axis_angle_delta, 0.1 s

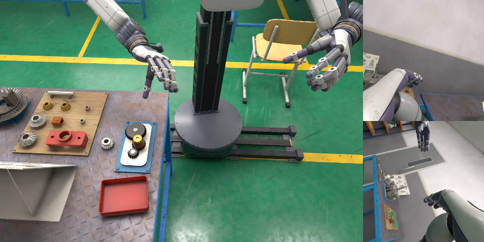R 506 -323 1061, 82 -8 -57, 47 66 59, 96, tips 15 -12 123, 21 106 124, 4 106 125, -13 107 122, -28 104 102. L 603 -5 1184, 9 -89 -44, -93 8 -36, 96, tips 15 12 123, 21 -106 124, 4 -106 125, -13 -107 122, -28 -104 102. Base. Camera 1004 -337 1547, -62 10 -78, 15 99 0

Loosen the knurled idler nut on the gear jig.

right position: 0.4 -3.8 -1.9; rotation: 0.78 -0.06 -0.63 26.4; middle: 0.0 0.0 0.0; ring: 0.0 0.0 0.0
left position: 0.0 0.0 0.0
base: 0.0 0.0 0.0
